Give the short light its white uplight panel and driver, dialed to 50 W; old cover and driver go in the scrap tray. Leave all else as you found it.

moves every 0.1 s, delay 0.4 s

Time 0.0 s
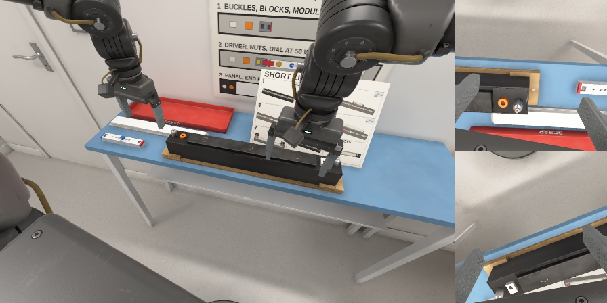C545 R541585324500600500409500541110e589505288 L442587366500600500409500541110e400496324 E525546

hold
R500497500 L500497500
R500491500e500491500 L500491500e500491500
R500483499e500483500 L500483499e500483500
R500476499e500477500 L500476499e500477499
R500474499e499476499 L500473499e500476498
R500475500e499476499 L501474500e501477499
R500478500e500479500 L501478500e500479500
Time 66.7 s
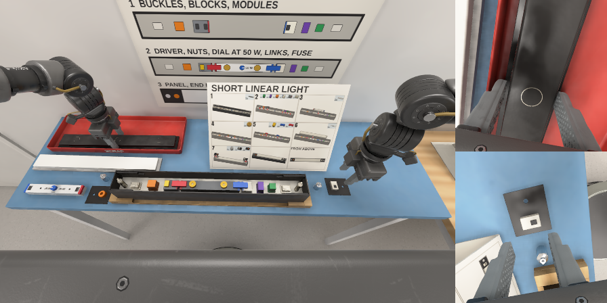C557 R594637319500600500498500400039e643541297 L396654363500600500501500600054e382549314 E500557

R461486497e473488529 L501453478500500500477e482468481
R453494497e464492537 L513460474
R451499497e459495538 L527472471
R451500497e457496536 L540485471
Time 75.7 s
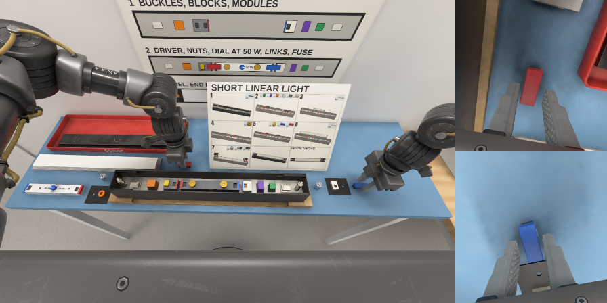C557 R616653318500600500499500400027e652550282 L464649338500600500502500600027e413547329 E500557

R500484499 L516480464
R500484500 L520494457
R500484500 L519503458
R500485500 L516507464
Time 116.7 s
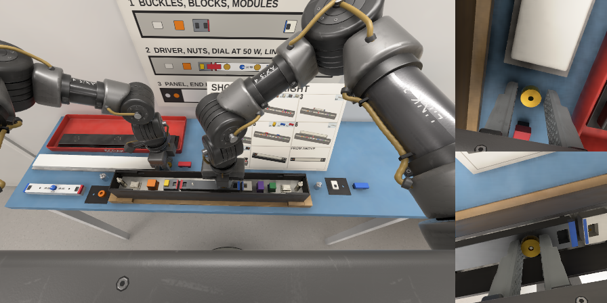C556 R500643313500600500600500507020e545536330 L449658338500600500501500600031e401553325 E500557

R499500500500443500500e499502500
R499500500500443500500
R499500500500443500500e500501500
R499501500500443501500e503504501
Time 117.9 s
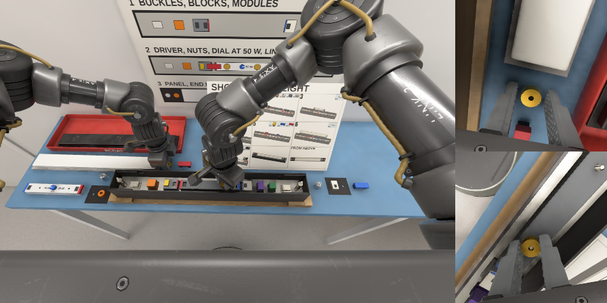C556 R500643313500600500412500547020e545535330 L449658338500600500501500600031e401553325 E500557

R500501500500487500500
hold
hold
R500501500500503500515
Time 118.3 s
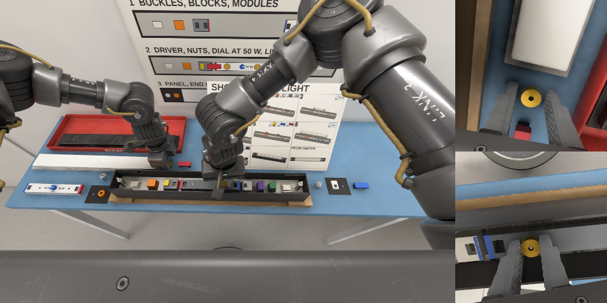C556 R500643313500600500401500483020e543533329 L449658338500600500501500600031e401553325 E500557

R500501500500509500508
R500501500500527500500
R500501500500546500500
R500500500500555500500
R500500500500557500500e507509503
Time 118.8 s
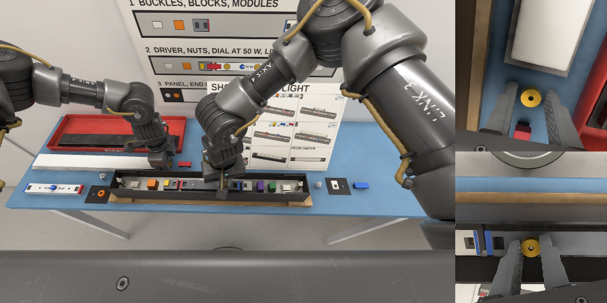C556 R500643313500600500402500479020e543532329 L449658338500600500501500600031e401553325 E500557

R500500500500557500500
R500500499500556500500
R500500499500556500500
R500501500500557500500
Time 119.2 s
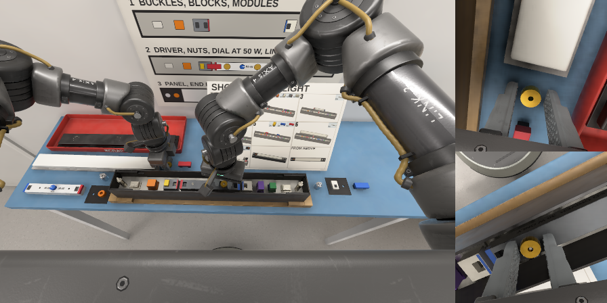C557 R500643313500600500406500534028e545536330 L449658338500600500501500600031e401553325 E500557

R500500501500556500500e505507502 L500500500
R500500500500555500500
R500500499500556500500
R500500499500556500500
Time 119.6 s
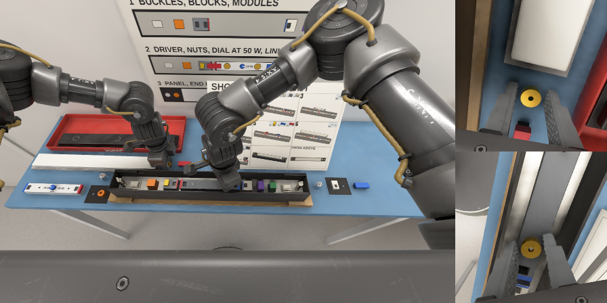C556 R500643313500600500461500592028e547540331 L449658338500600500501500600031e401552325 E500557

R500500500500557500500
R501500500500556500500
R501500500500556499500e501509500
R500500500500556499500e496497500
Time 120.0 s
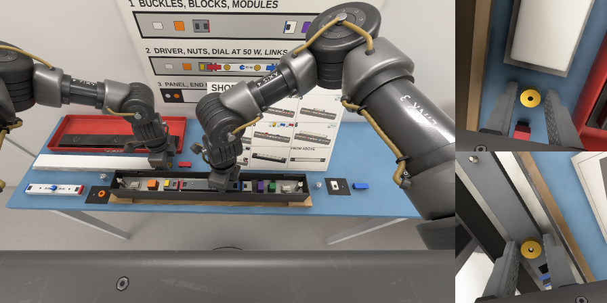C556 R500644313500600499540501592028e549545332 L448659338500600500501500600031e401553325 E500557

R499500500500556500500e497495500
R499500499500556500500
R500499500500557500500e500500500 Le500500500
R501500500500556500500e498495500
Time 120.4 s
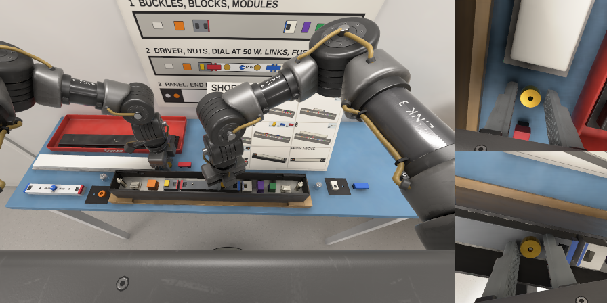C557 R500644313500600499594500533028e551550332 L448659338500600500501500600031e401553325 E500557

R501500500500556500500
R500500500500557500500e499503501
R500500500500557500500e498497500 Le502498501
R500499500500556500500
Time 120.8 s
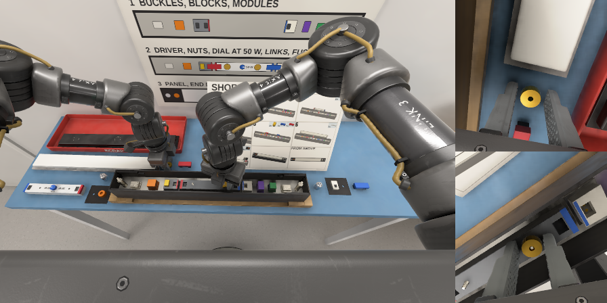C556 R500643313500600500588500453028e551548332 L449658338500600500501500600031e401553325 E500557

R500499500500556500500e500505500
R500501499500556500500e498499500
R500500500500557500500e497496500
R500500500500552500484
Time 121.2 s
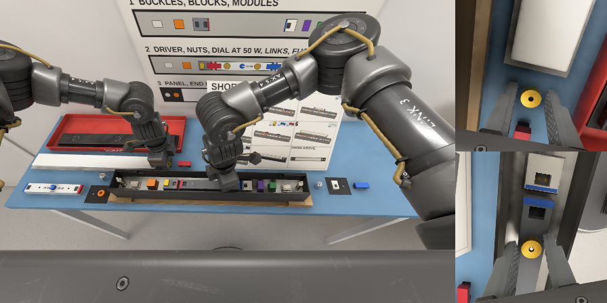C557 R500643313500600500526500404028e551547332 L448658338500600500501500600031e401552325 E500557

R500499500499530500500
R500500499499505500500
R501500500500476500500
R500500500500454500500e496490500
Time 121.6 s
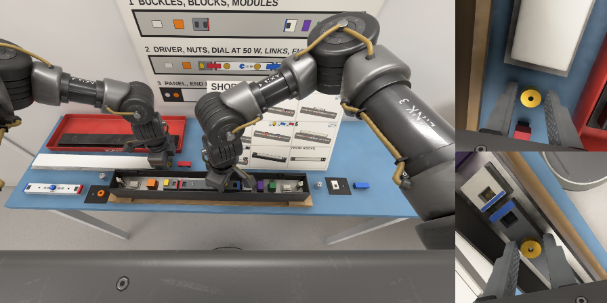C557 R499643313500600501447501415028e550547332 L448658338500600499501500600031e401552325 E500557

R500500500500445500500
R500500500500443500500
R500500500500443500500e495488499
R501501500500443500500
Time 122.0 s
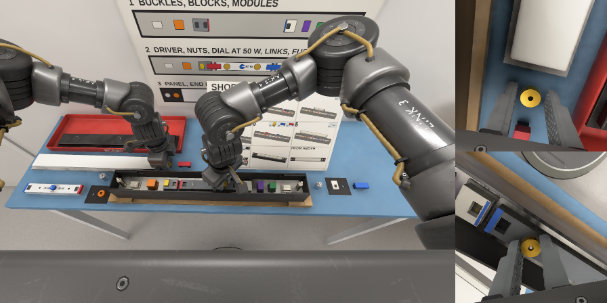C557 R499643313500600500437500422020e551548332 L448658338500600500501500600031e401552325 E500557

R501501500500443500500
R500501500500443500500e496489499
R500501500500442500500
R500501501500443500500
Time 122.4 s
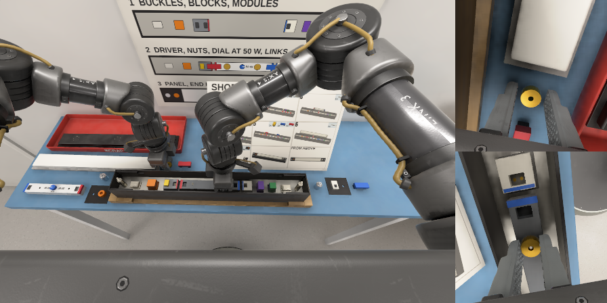C556 R499643313500600500513500401020e549544331 L448658338500600500501500600031e401552325 E500557

R500501501500443500500e495488498
R500501501500444500500
R500501501500443500500e500498500
R500501501500443501500
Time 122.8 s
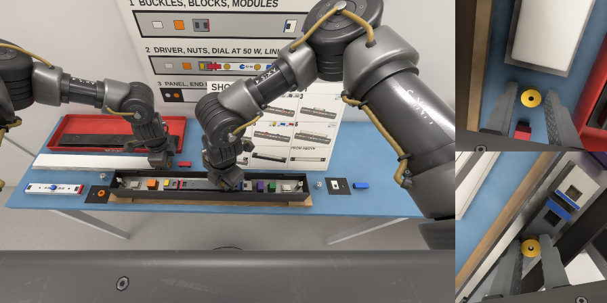C556 R499643313500600500582500443020e546539331 L448658338500600500501500600031e401552325 E500557

R500501501500443501500e500499500
R499501501500444500500e501503501
R499501501501444500500
R499501501500443501500
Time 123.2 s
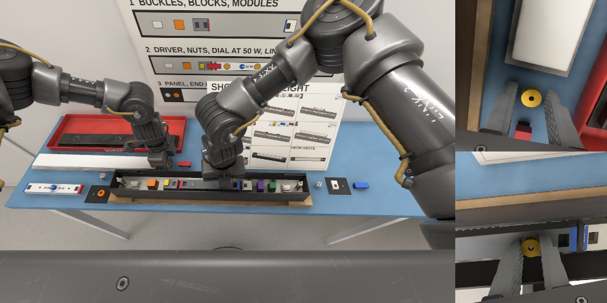C556 R500643313500600500598500522020e545535330 L449658338500600500501500600031e401552325 E500557

R499501500500443501500e500502500
R499501500500444500500
R499501500500443500500e501505501
R499501500500443500500e502505501
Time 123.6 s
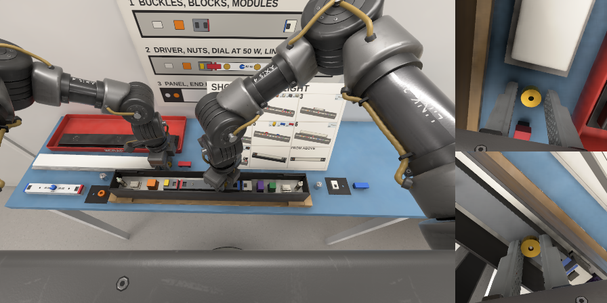C556 R500643313500600500550500586020e545536330 L448658338500600500501500600031e401552325 E500557

R499501500500443501500
R499501500500443501500e500500500
R499501500500443500500e501502501
R499501499500443500500
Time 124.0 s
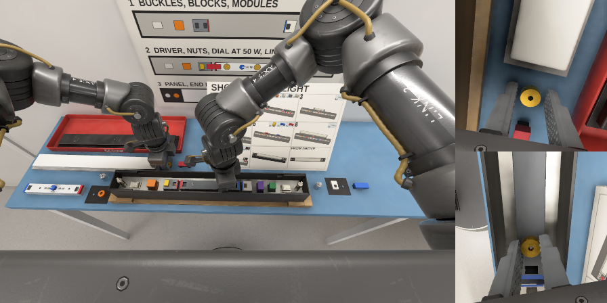C556 R500643313501600500470500595020e544536330 L448658338500600500501500600031e401552325 E500557

R499501499500443500500
R500501499500447500500
R500501499500466500500
hold
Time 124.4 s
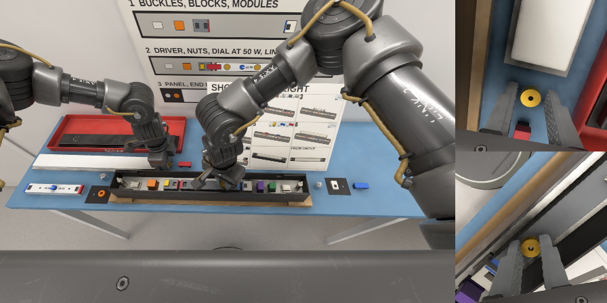C556 R500643313500600500410500543020e545536330 L448658338500600500501500600031e401552325 E500557

hold
R500501499500500500500
hold
R500501499500502500515
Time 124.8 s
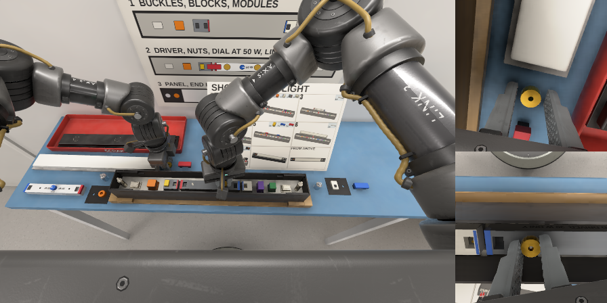C556 R500643313500600500403500475020e543533329 L449658338500600500501500600031e401552325 E500557

R500501499500505500508
R500501499500517500500
R500501499500537500500
R500500500500552500500
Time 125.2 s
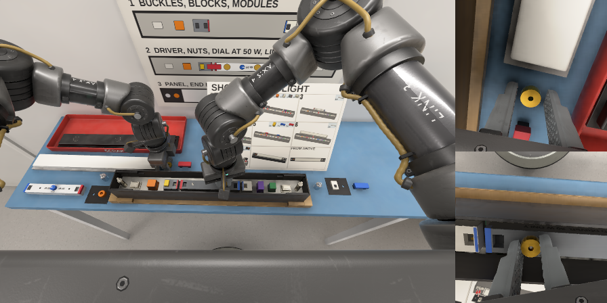C556 R500643313500600500404500472020e543533329 L448658338500600500501500600031e401552325 E500557

R500499500500557500500
R500499500500558500500e505509502
R500500500500557500500
R500500500500557500500
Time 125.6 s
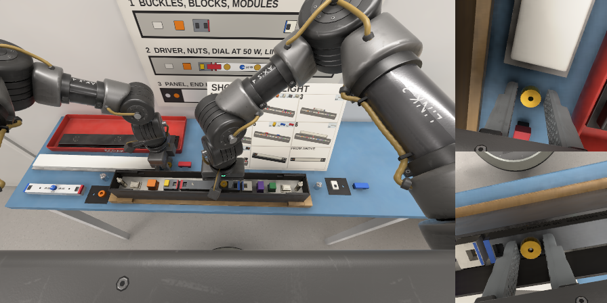C556 R500643313500600500400500508028e544535330 L448658338500600500501500600031e401552325 E500557

R500500500500556500500
R500500500500557500500
R500501500500557500500e504509501 Le500501500
R500500500501557500500
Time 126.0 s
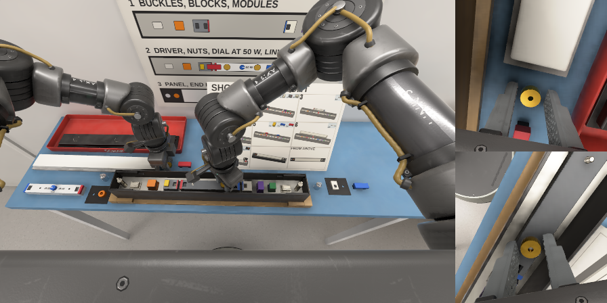C556 R500643313500600500439501579028e547539331 L448659338500600500501500600031e401552325 E500557

R500500499501557500500
R500500500500558500500
R500500500500557500500
R501500500500556500500e501503500 Le500501500
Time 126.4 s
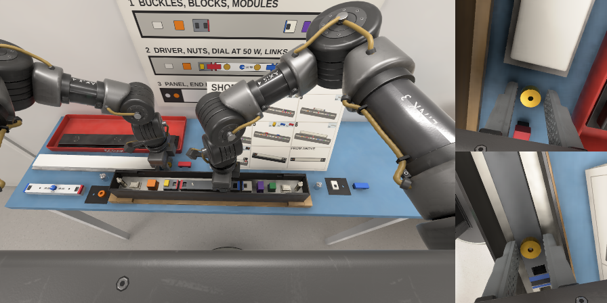C557 R500643313500600500517500599028e549544331 L448658338500600500501500600031e401552325 E500557

R500500500500556500500e498496500
R500500500500557500500
R500499499500557500500e500504500
R500500500500557500500e498497500
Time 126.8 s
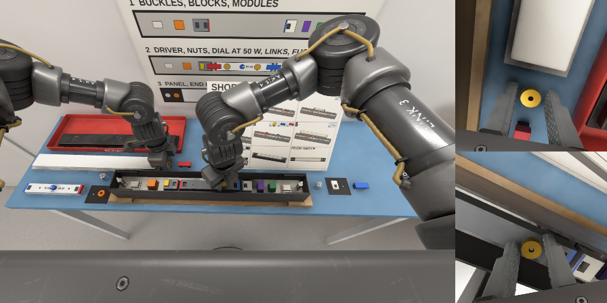C557 R499643313500600500584500554028e551548332 L448658338500600500501500600031e401552325 E500557

R500500500500557500500e497497500
R500500500500557500500
R500499500500557500500e499498500
R500500500500557500500e498495500 Le500499500
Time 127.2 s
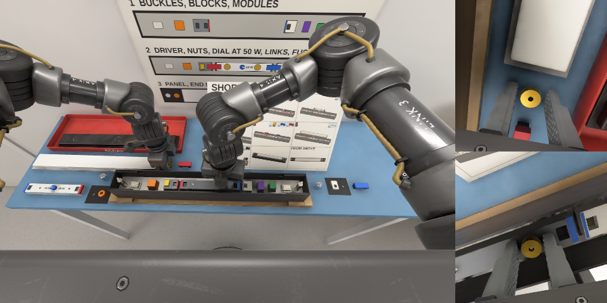C556 R500643313500600500597500474028e551549332 L448659338500600500501500600031e401553325 E500557

R500500500500557500500
R500500499500557500500e501503500 Le500500500
R500500500500556500500e499495500 Le501499500
R501500500500556500500
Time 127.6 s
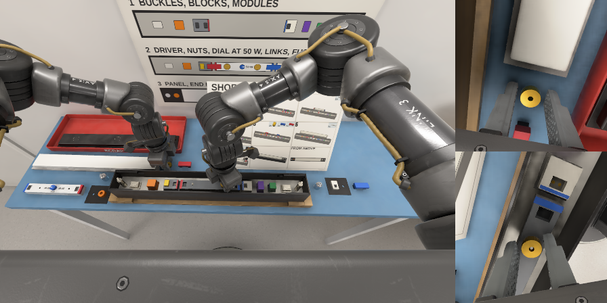C557 R500643313500600500546500411028e551548332 L448658338500600500501500600031e401553325 E500557

R500500500500557500500e503506501
R500500500500543500484
R500500500500519500500
R500499500500489500500
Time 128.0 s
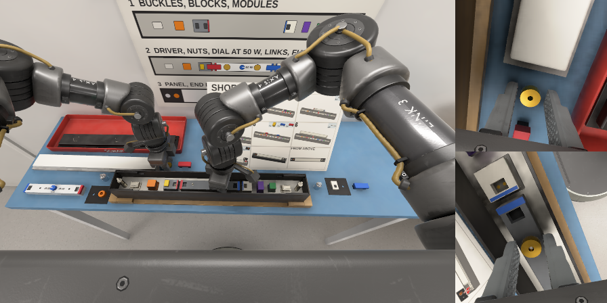C557 R499644313500600500466501406028e550548332 L448659338500600500501500600031e401553325 E500557

R500500499500463500500
R501500499500448500500e497490500
R501500499500444500500
R501500500500443500500
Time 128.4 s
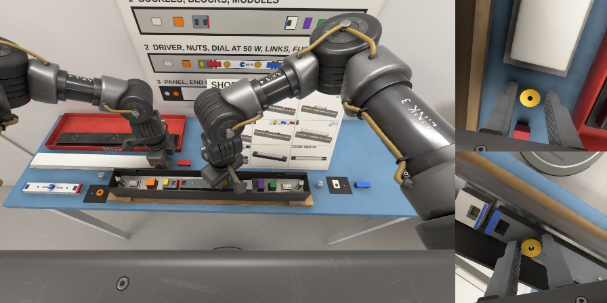C557 R499641313500600500428500431021e551548332 L448656338500600500501500600031e401551325 E500557

R501500500500443500500e494488498
R501500500500443500500
R501500500500443499500
R501501501500442499500
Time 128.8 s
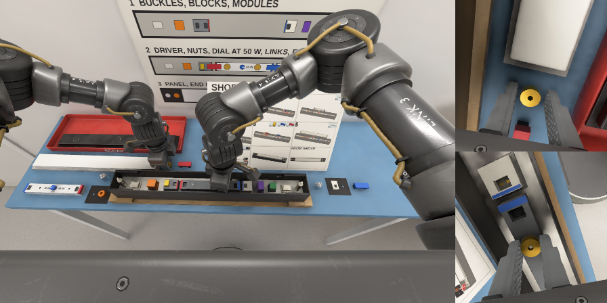C556 R499643313500600500492500400020e550546332 L449658338500600500501500600031e401552325 E500557

R501501501500443500500e494488498
R500501501500444500500
R500501501501444500500
R500501501501443500500
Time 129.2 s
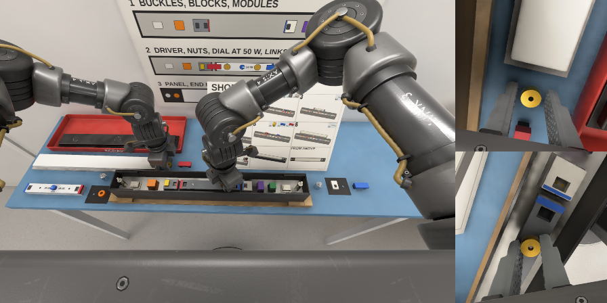C556 R500643313500600500569500427020e548542331 L448658338500600500501500600031e401553325 E500557

R500501501500443500500
R500501501500443500500e500499500
R499501501500444500500
R499501501500443500500e500500500
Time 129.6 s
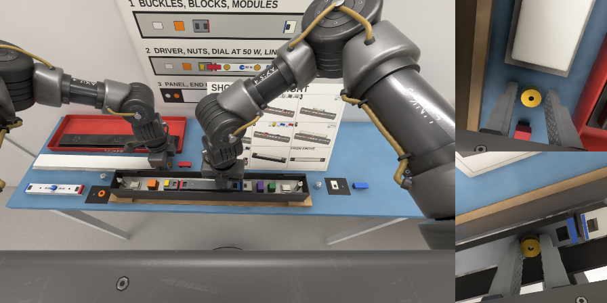C556 R500643313500600500600500501020e546538331 L448659338500600500501500600031e401553325 E500557

R499501501500443501500e501502500
R499501501500443501500
R499501501500443501500e500503500
R499501500500442500500e501504501
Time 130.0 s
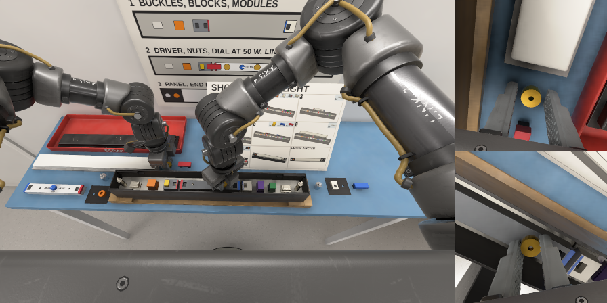C556 R500643313501600500559500580020e544535330 L448658338500600500501500600031e401552325 E500557

R498501500500443500500
R498501500500444500500e499502500
R499501500500444501500
R499501499500443501500e500500500
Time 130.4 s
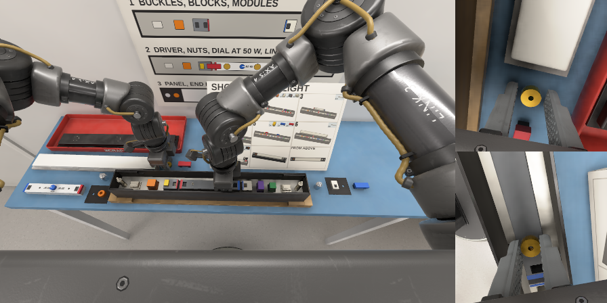C556 R500643313500600500490500600020e545535330 L448658338500600500501500600031e401552325 E500557

R499501499500443500500e501505501
R499501499500443500500
R499501499499443500500
R500501499499456500500
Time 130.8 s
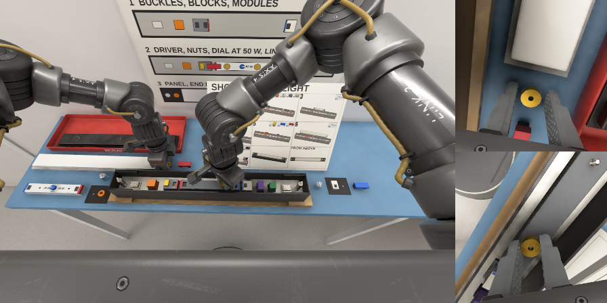C556 R500643313500600500420500561020e545535330 L448658338500600500501500600031e401552325 E500557

R500501499500477500500
hold
hold
R500500499500504500515
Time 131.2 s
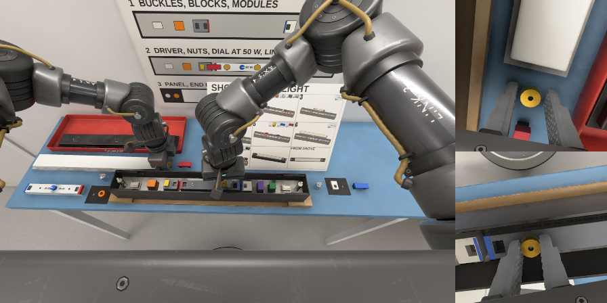C556 R500643313500600500401500484020e544535330 L448659338500600500501500600031e401553325 E500557

R500500499500510500508
R500500499500527500500
R500500500500546500500
R500500500500555500500
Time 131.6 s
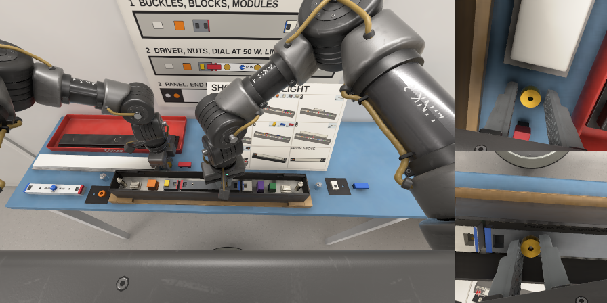C557 R500643313500600500404500473020e544534329 L448659338500600500501500600031e401553325 E500557

R500500500500557500500
R500500500500557500500
R500500500500557500500
R500500500500557500500
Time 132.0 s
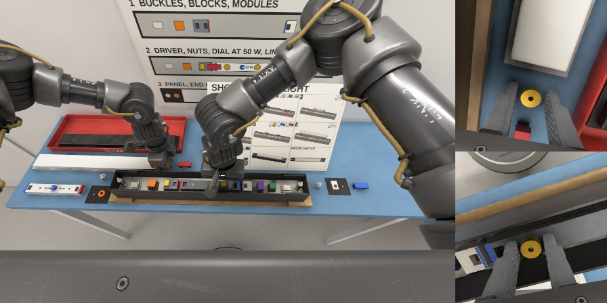C556 R500643313500600500402500520028e545536330 L448659338500600500501500600031e401553325 E500557

R500500500500557500500e504507501
R500500500500557500500
R500500500500557500500
R500500499500557500500
